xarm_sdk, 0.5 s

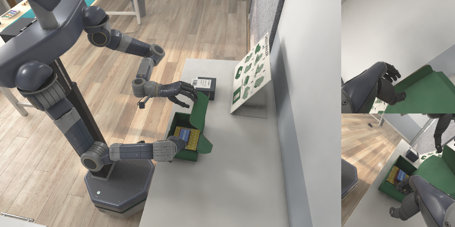R 501 -143 91, 0 1 -100, 4 100 1, 53, tips 15 13 124, 21 80 126, 4 82 126, -13 81 122, -27 83 109. L 552 16 265, 80 -1 -60, -60 1 -80, 40, tips 15 -19 125, 21 -74 125, 4 -74 126, -13 -75 122, -27 -77 109. Base. Camera 709 -662 973, -24 63 -74, 96 26 -8
right.set_servo_cartesian([500.7, -143.0, 90.6, 179.2, -0.1, 177.7])
right.set_gripper_position(471)
right.move_thumb(14.9, 13.2, 124.2)
right.move_index(21.1, 80.5, 125.6)
right.move_middle(3.8, 82.3, 125.8)
right.move_ring(-12.7, 81.0, 122.0)
right.move_little(-26.9, 83.0, 108.8)
left.set_servo_cartesian([551.9, 15.5, 264.7, -127.1, 0.0, -90.5])
left.set_gripper_position(357)
left.move_thumb(14.7, -18.7, 124.8)
left.move_index(21.5, -74.0, 125.3)
left.move_middle(4.1, -74.1, 125.5)
left.move_ring(-12.7, -74.6, 121.8)
left.move_little(-26.9, -77.0, 109.4)
base.move(0.0, 0.0, 0.0)

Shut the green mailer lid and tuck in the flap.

right.set_servo_cartesian([523.5, -180.5, 162.6, 179.8, -3.3, 169.3])
right.set_gripper_position(463)
right.move_thumb(15.0, 12.8, 124.3)
right.move_index(21.2, 80.1, 125.7)
right.move_middle(4.2, 80.4, 125.5)
right.move_ring(-12.7, 80.8, 122.0)
right.move_little(-27.0, 83.0, 108.8)
left.set_servo_cartesian([517.6, 62.6, 288.5, -140.8, -5.3, -94.5])
left.set_gripper_position(359)
left.move_thumb(15.1, -18.4, 124.8)
left.move_index(21.5, -74.5, 126.0)
left.move_middle(4.2, -74.0, 125.5)
left.move_ring(-12.7, -74.3, 121.8)
left.move_little(-27.1, -76.8, 109.3)
base.move(0.2, -0.1, 0.0)
